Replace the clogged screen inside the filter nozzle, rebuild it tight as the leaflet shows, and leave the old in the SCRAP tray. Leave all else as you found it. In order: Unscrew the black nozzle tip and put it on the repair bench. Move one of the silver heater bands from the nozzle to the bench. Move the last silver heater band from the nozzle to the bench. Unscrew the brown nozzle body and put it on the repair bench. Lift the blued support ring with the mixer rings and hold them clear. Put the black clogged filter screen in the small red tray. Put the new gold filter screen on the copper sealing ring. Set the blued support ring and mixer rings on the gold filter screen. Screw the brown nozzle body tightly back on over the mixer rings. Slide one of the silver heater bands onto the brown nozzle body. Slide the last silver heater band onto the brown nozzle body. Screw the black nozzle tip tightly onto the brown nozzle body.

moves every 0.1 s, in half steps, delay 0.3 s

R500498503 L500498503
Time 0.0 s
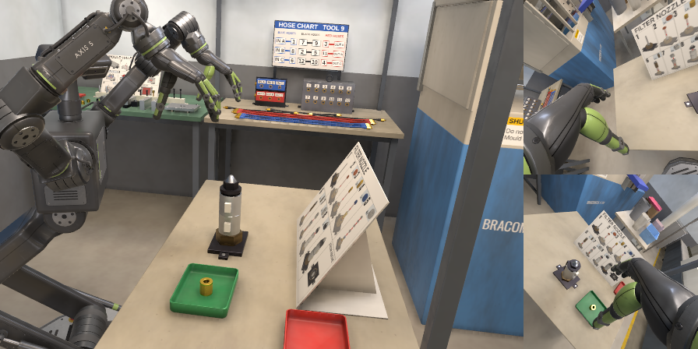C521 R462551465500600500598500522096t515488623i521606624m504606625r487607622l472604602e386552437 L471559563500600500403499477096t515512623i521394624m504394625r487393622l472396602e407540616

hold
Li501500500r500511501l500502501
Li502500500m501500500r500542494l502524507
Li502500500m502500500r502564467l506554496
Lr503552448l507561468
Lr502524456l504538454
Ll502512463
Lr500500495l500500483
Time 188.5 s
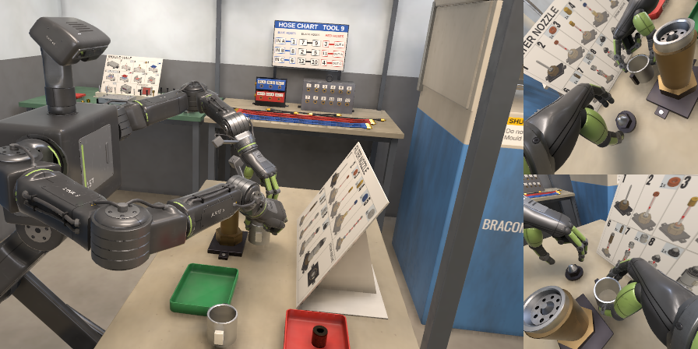C521 R507623491479582553593500537049t515514624i524578625m506578625r490540561l479540555e447582396 L504625529500600500419500558060t515490624i524416625m506416625r490460566l479461560e445568608

R480390501500498500500
R464400504r499501498l500501499e492448498
R448420507500498500500e488452495
R428456510500498500500e481468483
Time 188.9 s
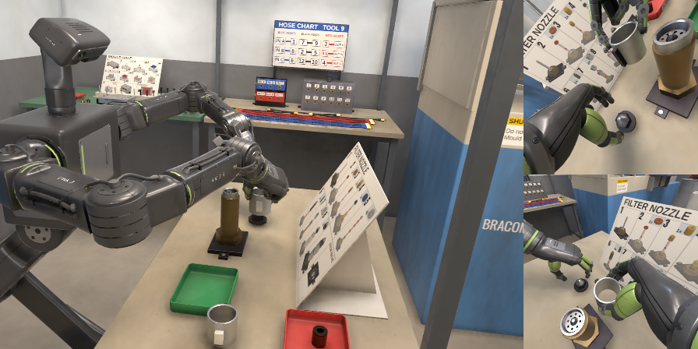C521 R505601492479582553593500537049t515514624i524578625m506578625r490541558l479540553e447572396 L504625529500600500419500558060t515490624i524416625m506416625r490460566l479461560e445568608

R421492512500496500500r500502499l500501499
R436516509
R462526504
R484520501
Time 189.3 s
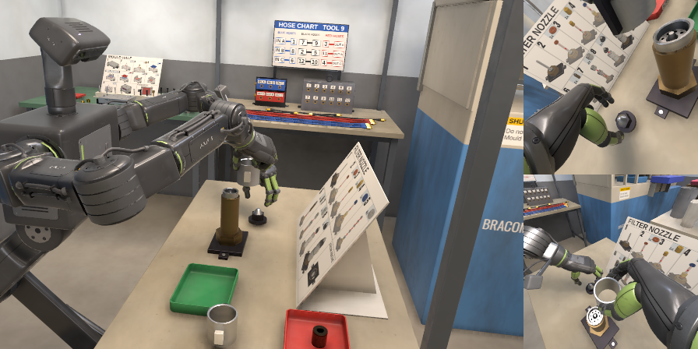C521 R493587494478582553592500539049t514514624i524578625m506578625r490542556l478541552e443565393 L504625529500600500419500558060t515490624i524416625m506416625r490460566l479461560e445568608

R494506498
hold
hold
hold
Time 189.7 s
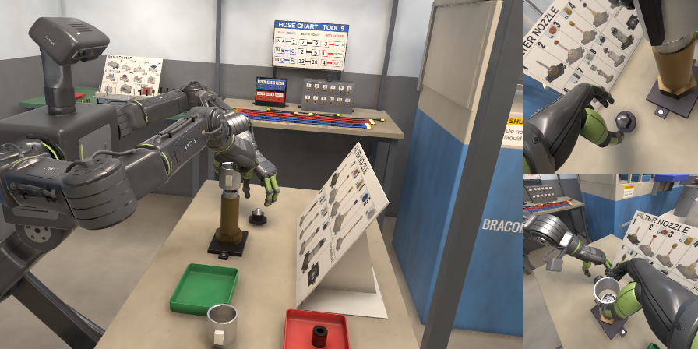C521 R486592495478582553592500540049t514514624i524578625m506578625r490543556l478542551e442566391 L504625529500600500419500558060t515490624i524416625m506416625r490460566l479461560e445568608

hold
R500506498
R502516498
R502522496
R500524498
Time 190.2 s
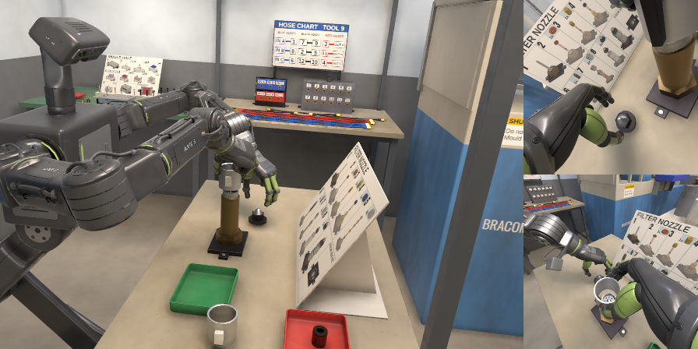C521 R486592495477582553592500540049t514514624i524578625m506578625r490543556l478542551e442567391 L504625529500600500419500558060t515490624i524416625m506416625r490460566l479461560e445568608

R498524498
R496520498
R496512498
hold
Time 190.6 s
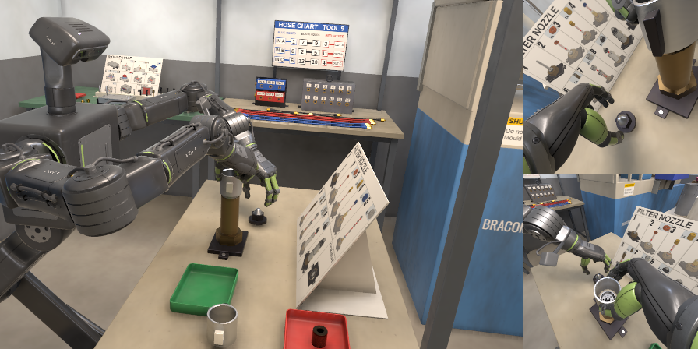C521 R487597495477582553592500540049t514514624i524578625m506578625r490543556l478542551e442570391 L504625529500600500419500558060t515490624i524416625m506416625r490460566l479461560e445568608

hold
hold
R498508500
R498524500
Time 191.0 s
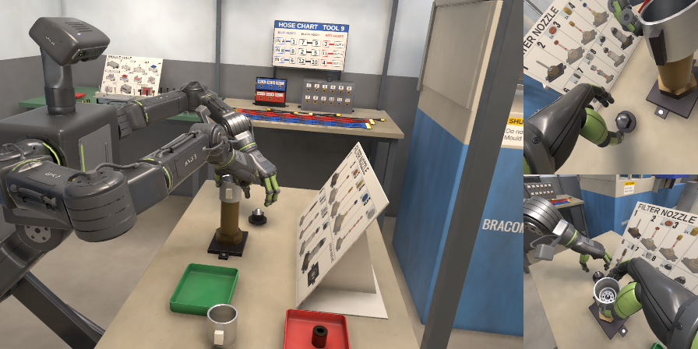C521 R487600495477582553592500540049t515514624i524578625m506578625r490543556l478542551e442571391 L504625529500600500419500558060t515490624i524416625m506416625r490460566l479461560e445568608

R498544500e502518500
R500558498t505542486e500524496
R498566498e502530500
R498564500e502530500
R498550500
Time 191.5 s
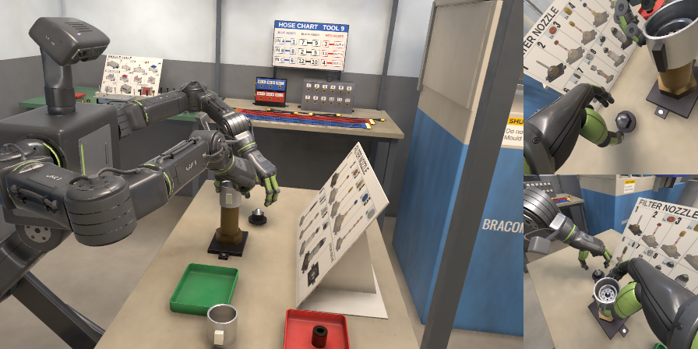C521 R487607495477582552592500540049t515514624i524578625m506578625r490543556l478542551e442574390 L504625529500600500419500558060t515490624i524416625m506416625r490460566l479461560e445568608

R498538500
R498528500
R498522500
R498510500
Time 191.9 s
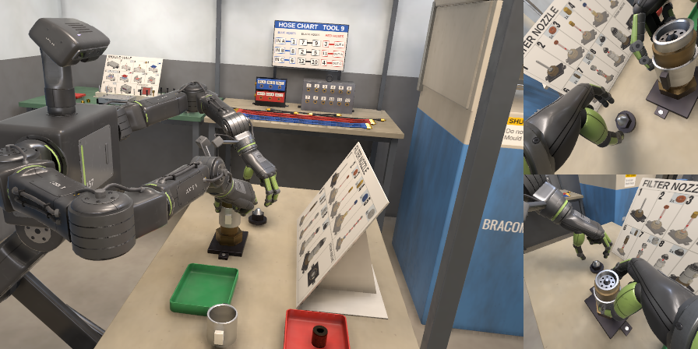C521 R487620495477582552592500540049t515514624i524578625m506578625r490543556l478542551e443580390 L504625529500600500419500558060t515490624i524416625m506416625r490460566l479461560e445568608

hold
hold
Rt502522496i499489498m500489497
Rt499500500i500499500m500499500
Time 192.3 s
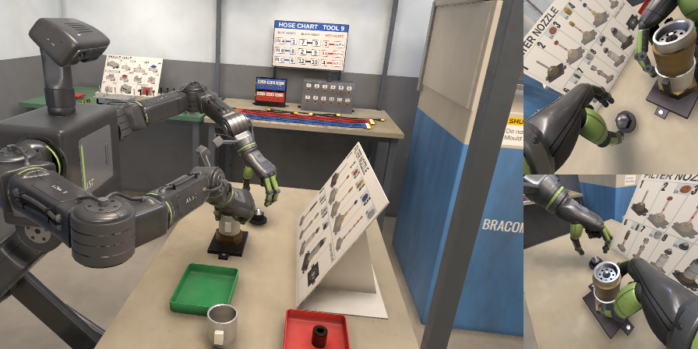C521 R487624495478582553592500540049t515514624i524578625m506578625r490543556l478542551e443582390 L504625529500600500419500558060t515490624i524416625m506416625r490460566l479461560e445568608

R498498502t500498500i500502500m500502500
R498498500500498500500t500497500i500504500m500504500
Rt500491499i500511500m500511500r500499502l500499501
R498494500t500490500i500512500m500512500r500497503l501497503
R498476500t500494500i500506500m500506500r500499505l501498505
R498456500t500500501r500499503
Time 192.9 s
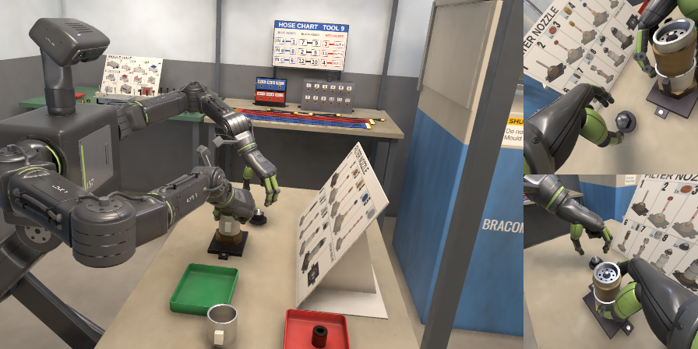C521 R487624495477582552591500541056t515510624i524581625m506581625r490543556l478542551e443582390 L504625529500600500419500558060t515490624i524416625m506416625r490460566l479461560e445568608

R496434498t500503500i500498500r500501505l500500502
R496416498m500499500r500499505l500500502
R498406498r500499505e498454502
R498408494l500500502e498454506
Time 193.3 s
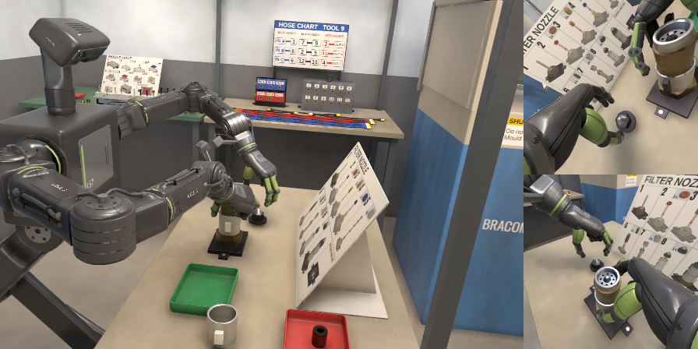C521 R487618495477582552591500540071t515503625i524590625m506589625r490541561l479539556e443578390 L504625529500600500419500558060t515490624i524416625m506416625r490460566l479461560e445568608

R499424478496498498500e490462495
R498450456492498496500l500500502
R498484430488500495500
R499516408484500493500
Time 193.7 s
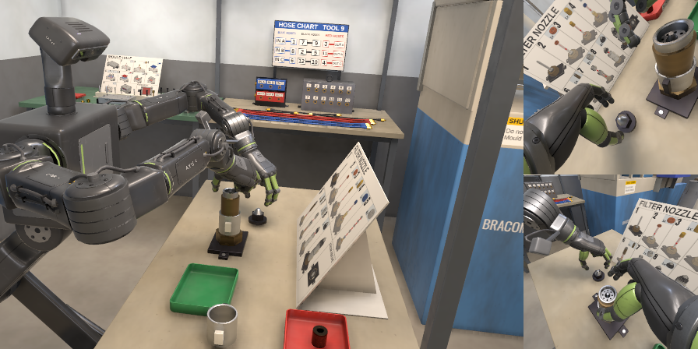C521 R487599494477582552591500541068t515505624i524589625m506589625r490540566l478539558e441569390 L504625529500600500419500558060t515490624i524416625m506416625r490460566l479461560e445568608

R501530398482500491500l501500501
R501534396482500491500
R501536398482498491500e446514457
R501536400480498491500e446510461
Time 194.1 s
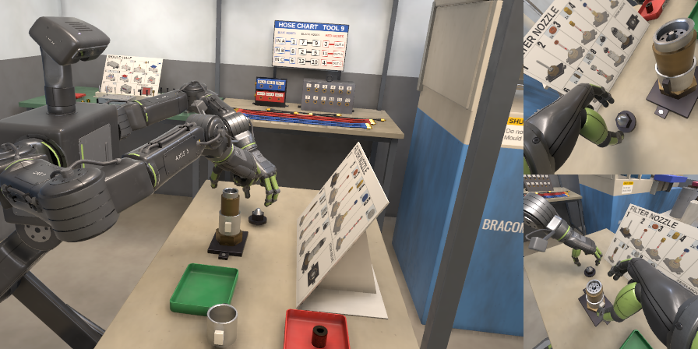C521 R487598478481588543591500541068t515505624i524589625m506589625r490540566l478539559e433570381 L504625529500600500419500558060t515490624i524416625m506416625r490460566l479461560e445568608

R501536400480500491500e446512465
R501536398480500491500e446512469
R501536398482500493500
R501534398482500491500
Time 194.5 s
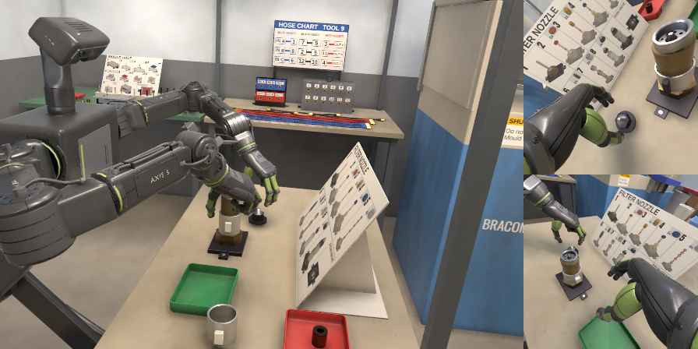C521 R488606455487594530591499541068t515505624i524589625m506589625r490540566l479539560e421573372 L504625529500600500419500558060t515490624i524416625m506416625r490460566l479461560e445568608

R501536398480500491500
R501536400480500491500
R501534402482500491500
R501534408484500491500
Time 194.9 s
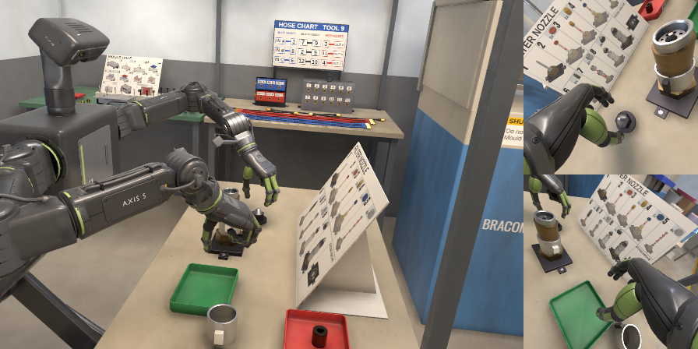C521 R488614432493598517591499541068t515505624i524589625m506589625r490540566l479539560e409576367 L504625529500600500419500558060t515490624i524416625m506416625r490460566l479461560e445568608

R500526426486500493500
R499516450490500497500
R499506476494500498500
hold
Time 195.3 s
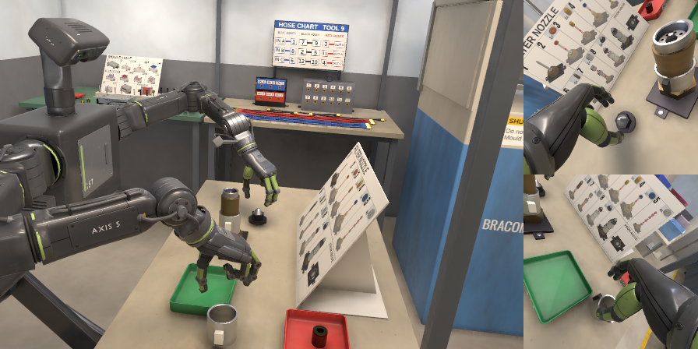C521 R489622411499600504591499541068t515505624i524589625m506589625r490540566l479539560e400579364 L504625529500600500419500558060t515490624i524416625m506416625r490460566l479461560e445568608

R498498502
hold
hold
hold
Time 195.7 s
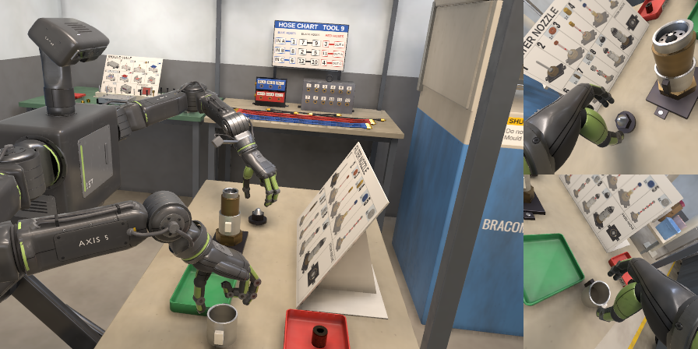C521 R489624406500600500591500542068t515505624i524589625m506589625r490540566l479539560e399579363 L504625529500600500419500558060t515490624i524416625m506416625r490460566l479461560e445568608

hold
R498496504
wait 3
R498510504500506500500t500496500i500503500m500503500
R496524506500510500500
R496538506500508500500t500497500e500502502
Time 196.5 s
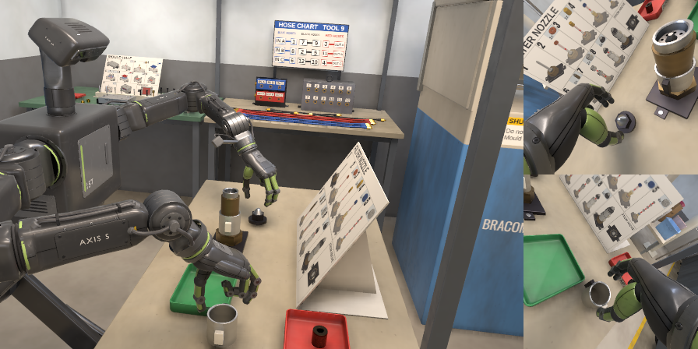C521 R489624406500600500591500542068t515505624i524589625m506589625r490540566l479539560e399579363 L504625529500600500419500558060t515490624i524416625m506416625r490460566l479461560e445568608

R498544502e500502500
R498540502
R498530502
R498514502
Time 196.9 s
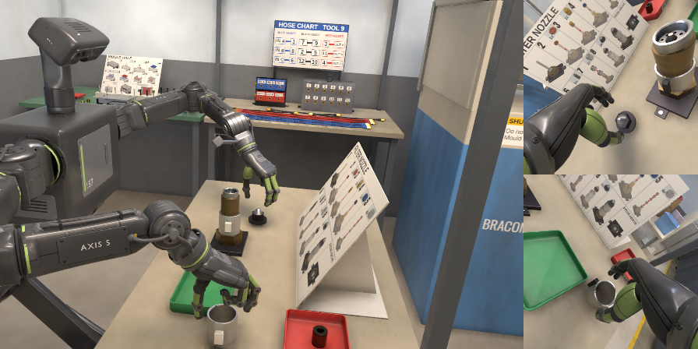C521 R489631407500600500593500537075t515502624i524591625m506591625r490540566l479539560e399580363 L504625529500600500419500558060t515490624i524416625m506416625r490460566l479461560e445568608

hold
hold
hold
R498496500500502500500t500512500i500489500m500488500
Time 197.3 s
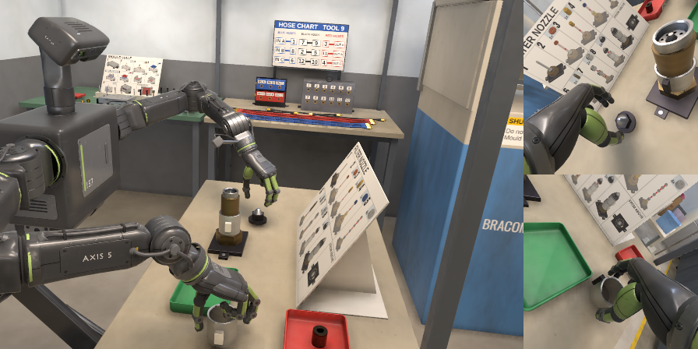C521 R489636407500600500593500537075t515502624i524591625m506591625r490540566l479539560e399581364 L504625529500600500419500558060t515490624i524416625m506416625r490460566l479461560e445568608

R496496498500504500500t500513500
Rt500512500i500489500m500488500
R496496500t500511500i500488500m500488500
R496498500t500505500i499497500m500497499
R496498500500498500500t502521497i499491499m500491497r500500497l500500498
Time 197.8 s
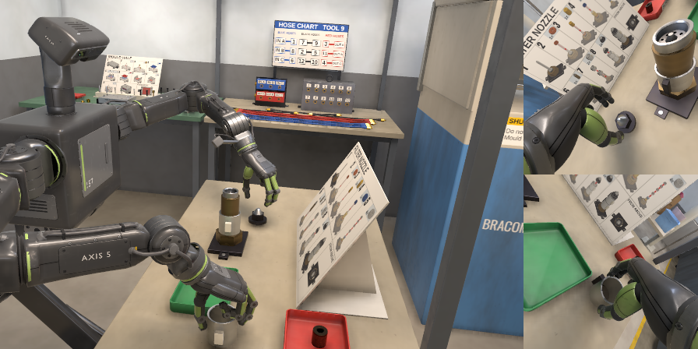C521 R488635407500600500594500535053t515513624i524581626m506581626r490540566l479539560e399581363 L504625529500600500419500558060t515490624i524416625m506416625r490460566l479461560e445568608

Rt503538490i498485497m500485494
R498494500t504541488i498482496m499482494r500500497l501500497
R498478502t504542486i498478495m499478493r500500497l501501497
R498456502i498477495r500500497
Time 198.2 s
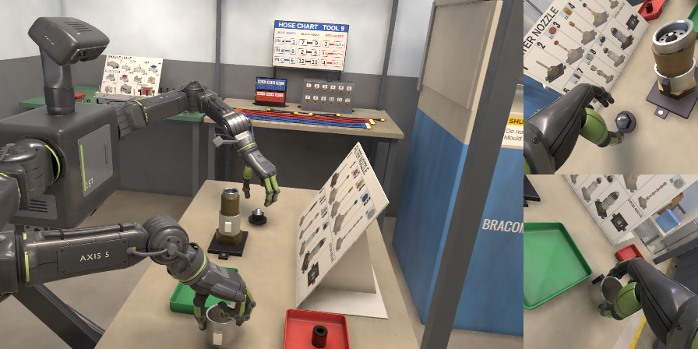C521 R488635407500600500593500536050t515514625i524579626m506579625r490540564l479539558e398581363 L504625529500600500419500558060t515490624i524416625m506416625r490460566l479461560e445568608

R498430502r500500497l500500498
R498410502r500500497l500500498
R498398504
R499394510498498500500t503541487r500501497l500501498
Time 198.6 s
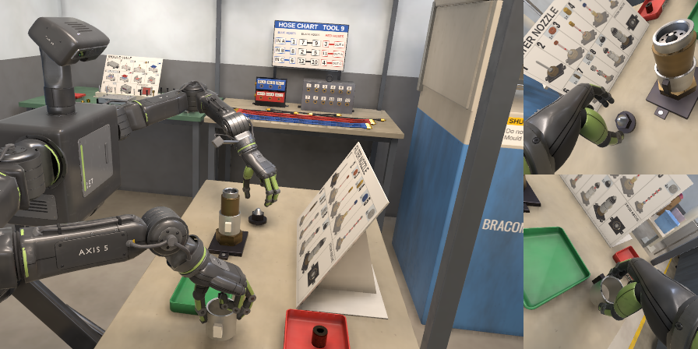C521 R488628407500600500593500536049t515515624i524579626m505578625r490540561l479540555e398580363 L504625529500600500419500558060t515490624i524416625m506416625r490460566l479461560e445568608

R497394524e526468509
R496396540e531464510
R495408562r499501499l500501498e541462516
R496424580500498500500
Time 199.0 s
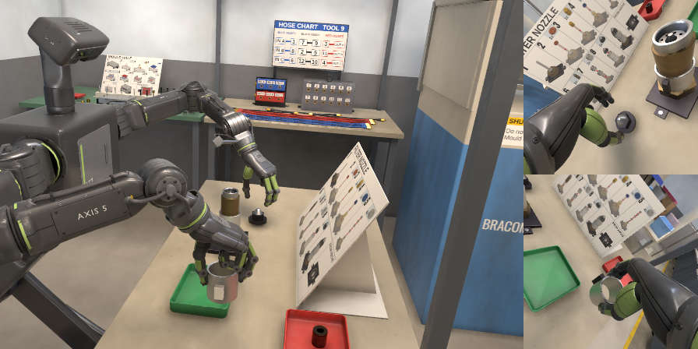C521 R488606409500600500593500537049t515515624i524579626m505578625r490541558l479541553e401575364 L504625529500600500419500558060t515490624i524416625m506416625r490460566l479461560e445568608

R495446596
R493466604500498500500r500501499
R494482608
R494492610500496500500e562470541
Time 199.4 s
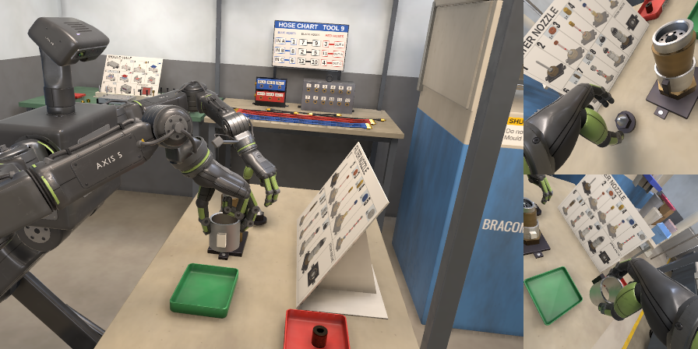C521 R488590425500600500593500538049t515515624i524579626m505578625r490541557l478541551e411567369 L504625529500600500419500558060t515490624i524416625m506416625r490460566l479461560e445568608

R494496612e563468547
R494498612e563466555
R494498610500498500500e563468563
R494496610e562468569
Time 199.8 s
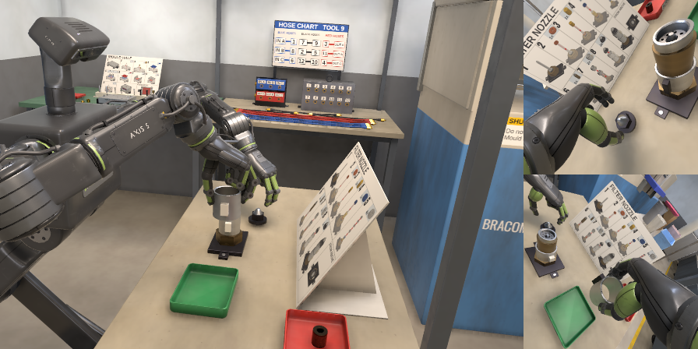C521 R487588449500600500592500539049t515515624i524579626m505578625r490542556l478542551e425560377 L504625529500600500419500558060t515490624i524416625m506416625r490460566l479461560e445568608

R496496610500496498500
R494498610
R494504606502498500500
R493510598502498500500
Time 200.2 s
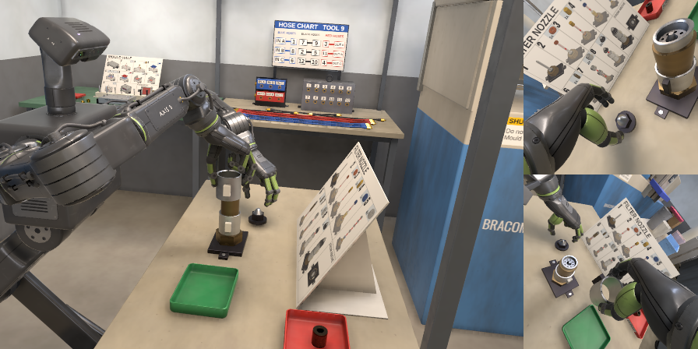C521 R486588473500600499591500541049t515515624i524579626m505578625r490542556l478542551e438553392 L504625529500600500419500558060t515490624i524416625m506416625r490460566l479461560e445568608

R496520570e529492559
R496526538t502541487r500501500
R497516512
hold
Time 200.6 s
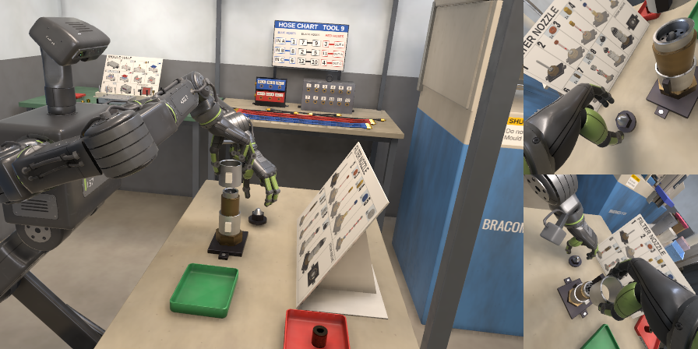C521 R486591494500600500591501542049t515515624i524579626m505578625r490542556l478542551e447550408 L504625529500600500419500558060t515490624i524416625m506416625r490460566l479461560e445568608

hold
hold
R498496500
hold
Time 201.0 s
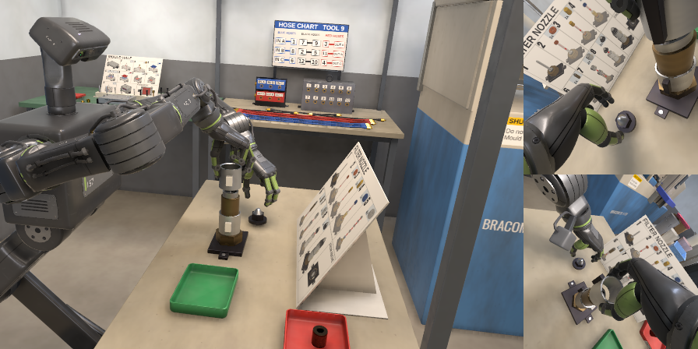C521 R485593496500600500591500542049t514515624i524579626m505578625r490543556l478542551e448551410 L504625529500600500419500558060t515490624i524416625m506416625r490460566l479461560e445568608

R498496496
hold
hold
hold
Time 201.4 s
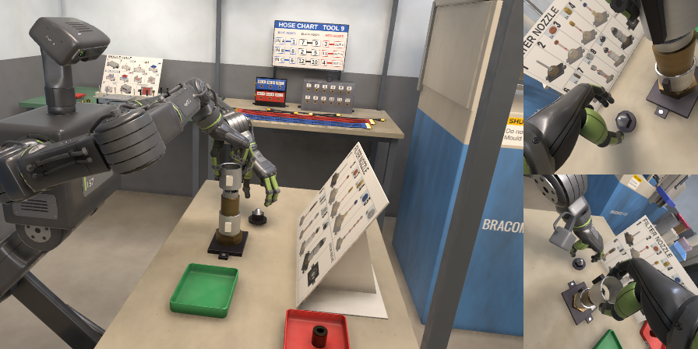C521 R486593496500600500591500542049t514515624i524579626m505578625r490543556l478542551e448551410 L504625529500600500419500558060t515490624i524416625m506416625r490460566l479461560e445568608

R500508498 L500510500t500495500i500505500m500505500
R502518500 L502524500t501490500r500500499l500500499
R500524500 L502538500t500496500r499500500l501500500
R498524500 L500546500t501488499i500506500m500506499r500500499l500500499
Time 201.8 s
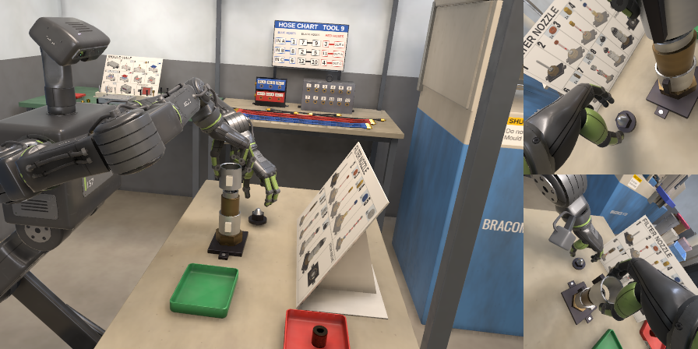C521 R486594496500600500591500542049t514515624i524579626m505578625r490543556l478542551e448551409 L504626529500600500419500558058t515490624i524417625m506417625r490460566l479461560e445568608

R498524498 L498540498t500502500i500501500m500501500r500500501l500500501
R496522496 L498528498i500499500m500499500
R496512496 L498512498
R498502498
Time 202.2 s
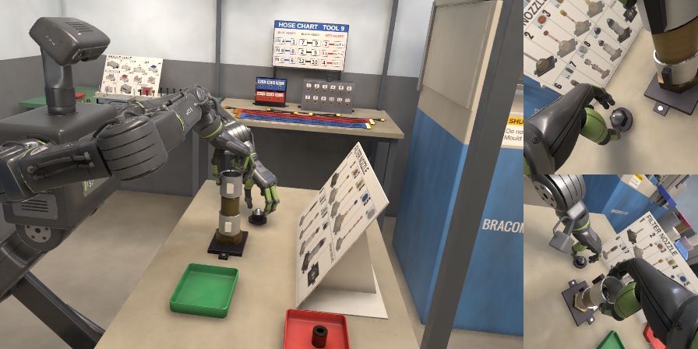C521 R486600496500600500591500542049t514515624i524579626m505578625r490543556l478542551e450554409 L504635530500600500419500558041t516480624i524423625m506423625r490460566l479461559e446572608

hold
hold
R498510498
R498526498 L498498498
